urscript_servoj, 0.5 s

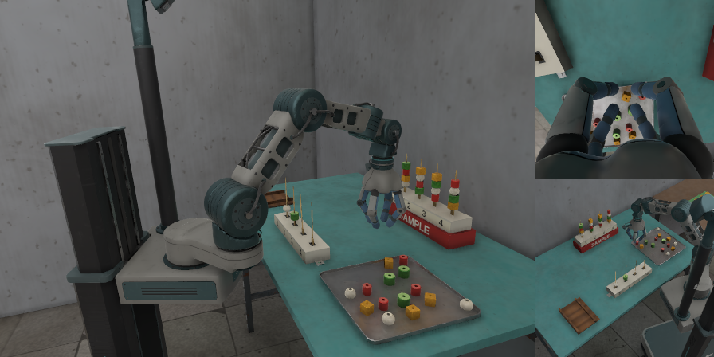R joints 32 -68 36 79 0 66 70, 571 175 127, -1 0 -100, 83 -56 0, 35, tips 0 -27 158, 27 0 158, 0 27 157, -28 0 157. Torso joints 573. Base. Camera 354 -828 574, -10 95 -29, 99 9 -6
servoj([0.5654, -1.1814, 0.6220, 1.3829, -0.0060, 1.1434, 1.2162])
rq_move(199)
set_thumb([0.000, -0.027, 0.158])
set_index([0.027, 0.000, 0.158])
set_middle([0.000, 0.027, 0.157])
set_ring([-0.028, 0.000, 0.157])
set_torso([0.573])
set_base([0.000, 0.000, 0.0000])

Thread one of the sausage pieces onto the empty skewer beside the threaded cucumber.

servoj([0.5715, -1.0516, 0.8303, 1.2432, 0.0038, 1.0685, 1.0722])
set_ring([-0.027, 0.000, 0.157])
set_base([0.000, 0.000, -0.0001])
